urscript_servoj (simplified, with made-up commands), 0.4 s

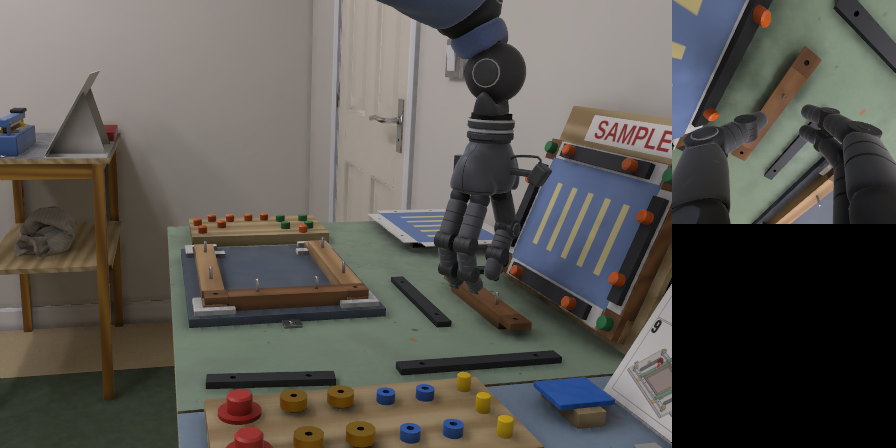R joints 106 3 -122 61 -70 29 -76, 956 28 62, 0 0 -100, -71 -70 0, 43, tips 0 -34 177, 15 32 178, -15 32 178. Torso joints 624. Base. Camera 732 -896 339, 3 97 -23, 100 -2 3
servoj([1.8518, 0.0558, -2.1244, 1.0628, -1.2264, 0.4985, -1.3290])
rq_move(183)
set_thumb([0.000, -0.034, 0.177])
set_index([0.015, 0.032, 0.178])
set_middle([-0.015, 0.032, 0.178])
set_torso([0.624])
set_base([0.000, 0.000, 0.0000])

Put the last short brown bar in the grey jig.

servoj([1.8272, 0.0277, -2.0787, 0.9869, -1.2936, 0.4829, -1.0913])
rq_move(182)
set_thumb([0.000, -0.034, 0.176])
set_index([0.015, 0.031, 0.178])
set_middle([-0.015, 0.033, 0.178])
set_base([0.000, 0.000, -0.0002])
